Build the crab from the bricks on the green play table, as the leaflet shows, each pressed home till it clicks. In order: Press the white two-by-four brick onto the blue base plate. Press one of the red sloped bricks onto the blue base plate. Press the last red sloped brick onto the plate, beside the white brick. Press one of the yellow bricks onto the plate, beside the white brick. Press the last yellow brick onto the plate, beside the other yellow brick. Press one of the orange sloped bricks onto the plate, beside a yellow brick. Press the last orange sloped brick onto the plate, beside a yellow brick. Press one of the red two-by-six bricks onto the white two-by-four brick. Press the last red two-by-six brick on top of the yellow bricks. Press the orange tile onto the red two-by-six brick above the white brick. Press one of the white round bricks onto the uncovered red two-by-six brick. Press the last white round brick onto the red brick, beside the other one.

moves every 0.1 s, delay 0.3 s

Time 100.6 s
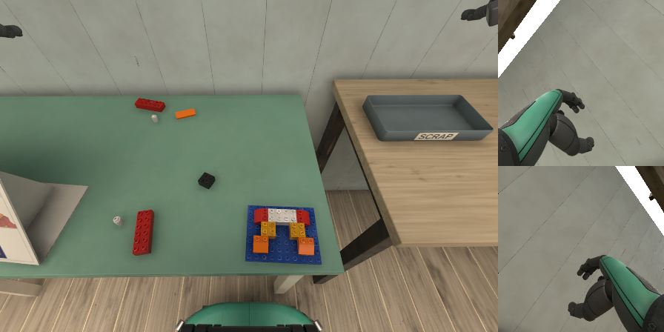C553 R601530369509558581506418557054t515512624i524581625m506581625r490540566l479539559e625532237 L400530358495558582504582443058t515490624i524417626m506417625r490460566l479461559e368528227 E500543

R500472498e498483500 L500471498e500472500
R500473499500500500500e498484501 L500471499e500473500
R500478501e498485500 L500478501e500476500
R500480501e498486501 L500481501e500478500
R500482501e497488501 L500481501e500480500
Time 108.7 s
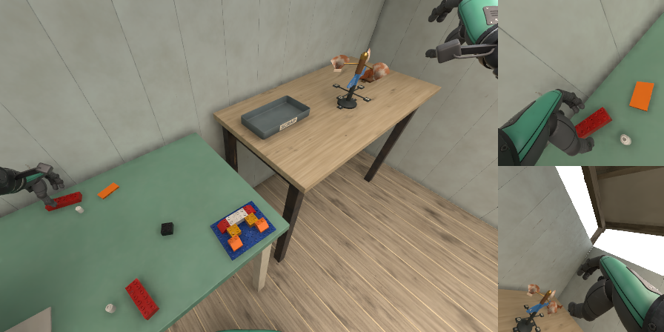C546 R601535382509557582506418557054t515512624i524581625m506581625r490540566l479539559e621549250 L344640357500600500537500407058t515490624i524417626m506417625r490460566l479461559e380557263 E500543

L500513501500499500500t500496500i500506500m500505500
L500511500i500506499m500505500
L500508500t500497500i500506499m500505500
L500505500t500496500i500505500m500505500
Lm500505500
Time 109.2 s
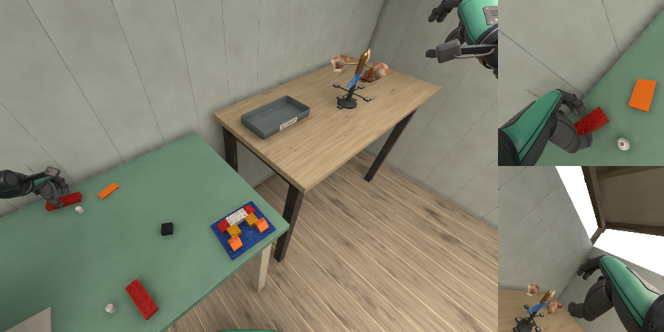C546 R601535382509557582506418557054t515512624i524581625m506581625r490540566l479539559e621549250 L344646358500600500539499408041t515482624i524426626m506426625r490460566l479461559e384561267 E500543

Lt500496500i500504500m500505500
Lt500496500i500505500m500505500
Lt500501500i500505500m500505500
Lt501493499i499503499m500503499
Lt502476494i498509497m500509496r500500498l500500498
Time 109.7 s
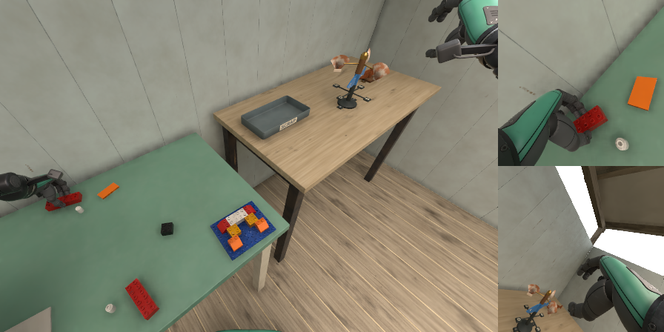C546 R601535382509557582506418557054t515512624i524581625m506581625r490540566l479539559e621549250 L344648358500600500539500408030t515478624i524433625m506433625r490460566l479461559e385563268 E500543

L500499500t504461485i497515494m499515492r500500497
L500494500t505459483i497519493m499518491r500500497l501500497
L502488500t505460482i497521492m499520490r500500497
L510480498t504460483m499520491r500500497l501499498
L522476496500499500500r500500497l500500498
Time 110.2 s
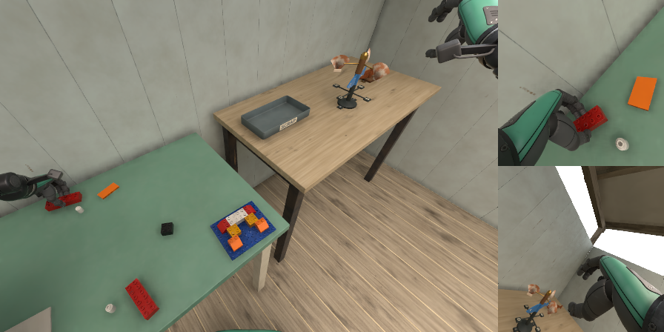C546 R601535382509557582506418557054t515512624i524581625m506581625r490540566l479539559e621549250 L344648358500600500539500408025t515475624i523434625m506435625r490460563l479461558e385563268 E500543

L537479493r500500497l500500498
L549485492500498500500
L556491492r500499497l500499498
L557495493500498499500
L557497493500497499500
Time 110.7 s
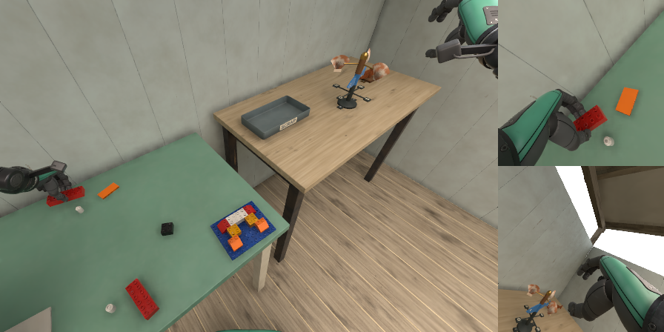C546 R601535382509557582506418557054t515512624i524581625m506581625r490540566l479539559e621549250 L355638357500600500540500408025t515475624i522434625m506435625r490460559l479460554e378555260 E500543

L557497493r499499499l500499499
L557497492500498500500
L557497492500498500500e503504506
L557497493500498499500r500498499l500499499
L556497493500498499500
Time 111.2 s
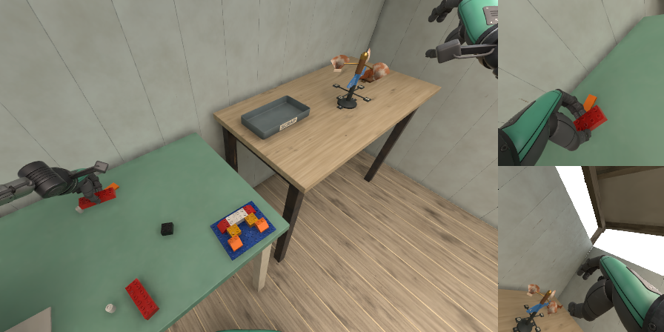C546 R601535382509557582506418557054t515512624i524581625m506581625r490540566l479539559e621549250 L384636352500600500543501410025t515475624i522434625m506435625r490459557l478459552e375552254 E500543

L556498492499498500500
L556498492499498500500
L556497493500498500500
L556497493500498500500e517517519
L556497493500498500500t503460483e520517521
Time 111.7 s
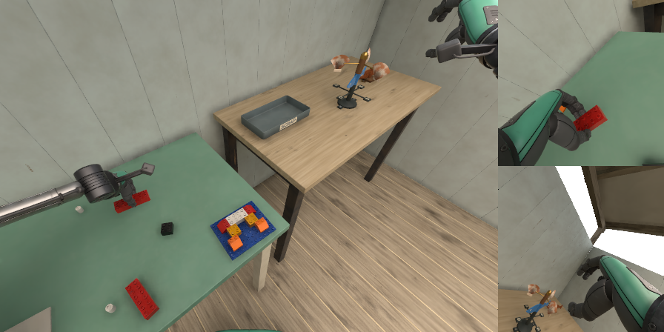C546 R601535382509557582506418557054t515512624i524581625m506581625r490540566l479539559e621549250 L413635348500600500547500412025t515475624i522434625m506435625r490457556l478458551e378557258 E500543

L556497493500498500500e524519522
L556497492499498500500e527521522
L556497492500498500500e530521522
L556497493500498500500e534520522
L556497493500498500500e537518521
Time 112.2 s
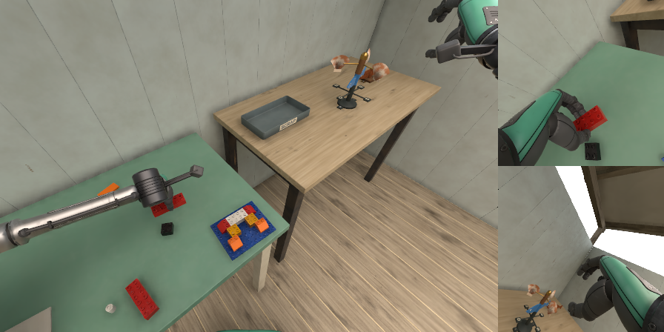C546 R601535382509557582506418557054t515512624i524581625m506581625r490540566l479539559e621549250 L442634344500600501550501414025t514475624i522434625m506435625r490457556l478458551e388566268 E500543

L555497493500498500500e539516520
L553499492500498500500e540515518
L547502494e538513514
L540505495500499500500e534510510
L530509496500499499500
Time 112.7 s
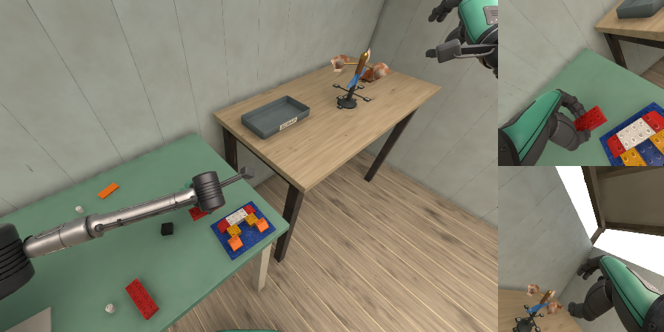C546 R601535382509557582506418557054t515512624i524581625m506581625r490540566l479539559e621549250 L471632339500600500554501416025t514475624i522435625m506435625r490457556l478458551e406576279 E500543

L522512496500499499500
L511511498
L504508499
L501505500
hold
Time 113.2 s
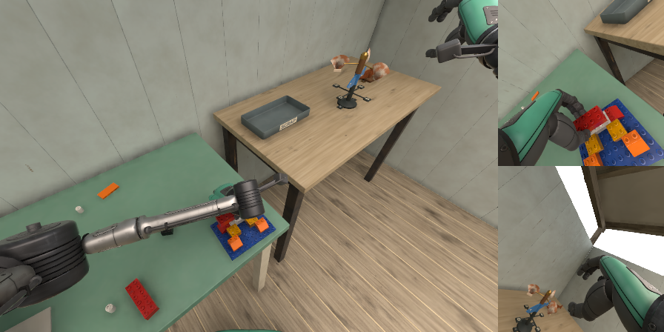C546 R601535382509557582506418557054t515512624i524581625m506581625r490540566l479539559e621549250 L488636337500600500555500417025t514475624i522435625m506435625r490457556l478458551e422581283 E500543

hold
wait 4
L502502505
L505505510499499499500
L504506508
L502506503t503460483i499520493
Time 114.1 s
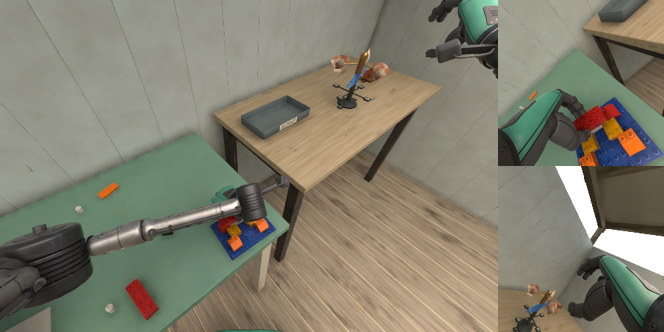C546 R601535382509557582506418557054t515512624i524581625m506581625r490540566l479539559e621549250 L488638337500600500555500417025t514475624i522435625m506435625r490457556l478458551e423582283 E500543

L500505501
L500505500
hold
hold
Lt506460482i497518493m499521490
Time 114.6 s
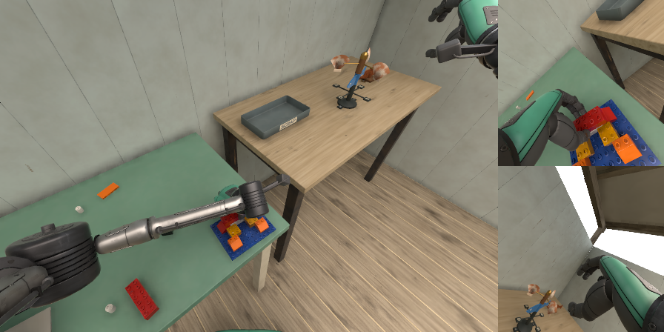C546 R601535382509557582506418557054t515512624i524581625m506581625r490540566l479539559e621549250 L490641339501600499556499417025t512475624i524435625m506434625r490457556l478458551e426583283 E500543

hold
hold
hold
Lt507460482i498519493
hold
hold
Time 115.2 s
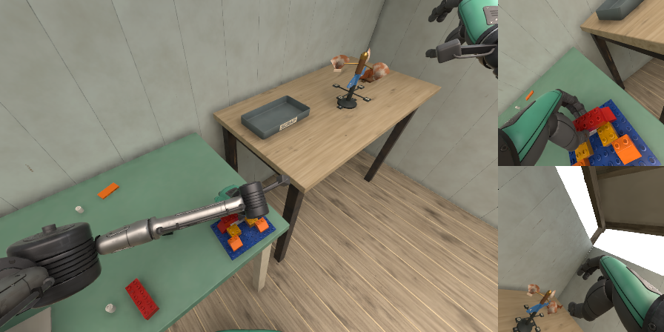C546 R601535382509557582506418557054t515512624i524581625m506581625r490540566l479539559e621549250 L490641340501600500556499417025t512475624i523435625m505434625r490457556l478458551e426583283 E500543

L500501499500496499500
L500502499500492499500
L500502499500493500500t508460482
hold
L500501500
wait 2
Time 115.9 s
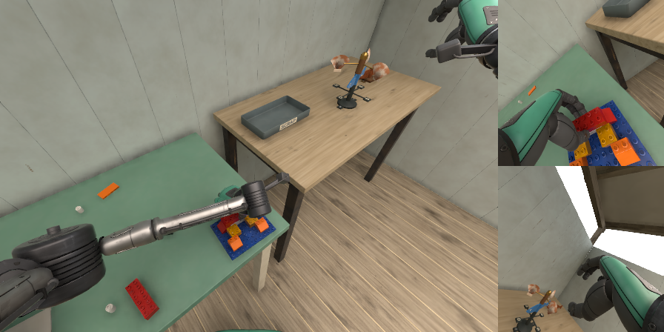C546 R601535382509557582506418557054t515512624i524581625m506581625r490540566l479539559e621549250 L490642340502600500562499421025t512475624i524435625m505434625r490457556l478458551e428584283 E500543

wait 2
L500503500t509457480i497520492m500522489
L500505500
L500507500
L501509500t508456479m497523489
L501511500
L501513500t507456479i495521492m496521490
L501515500
